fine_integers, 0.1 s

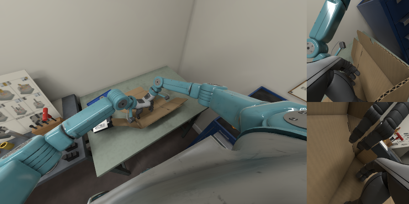R 507 -167 17, 7 0 -100, -3 100 0, 64, tips 16 10 124, 22 89 125, 4 89 125. L 419 -124 105, 0 0 -100, -22 97 0, 69, tips 15 -5 124, 21 -89 125, 4 -89 125. Base. Head -26 52. Camera 114 -32 615, 56 -27 -79, -43 -90 0
50713,-16701,1718,-428,30699,15,6386,1563,988,12395,2168,8852,12473,397,8895,12493,41896,-12420,10530,-3540,31197,-35,6876,1492,-495,12405,2142,-8857,12549,425,-8885,12528,0,0,0,-4492,9082

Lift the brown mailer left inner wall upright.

50447,-17146,717,-439,30726,-125,6869,1501,550,12441,2054,8759,12518,399,8917,12495,41765,-12610,5484,-3500,31193,11,6927,1494,-463,12403,2138,-8876,12548,426,-8906,12530,-2,0,-1,-4490,9087
